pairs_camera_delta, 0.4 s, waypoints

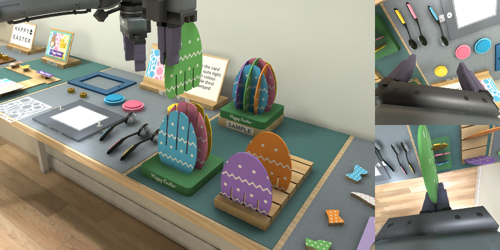R -35 -133 687, -1 89 46, 80 29 -53, 6. L -147 -178 965, -1 89 46, -39 -43 81, 94. Base. Camera 491, 1 -89 -46

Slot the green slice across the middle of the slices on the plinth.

R: position x=+0 y=+109 z=+55 rotation rx=+0.5 ry=-0.4 rz=-0.3 grip=-6 | L: position x=+0 y=+0 z=+0 | base forward=+0 left=+0 turn_left=+0.0
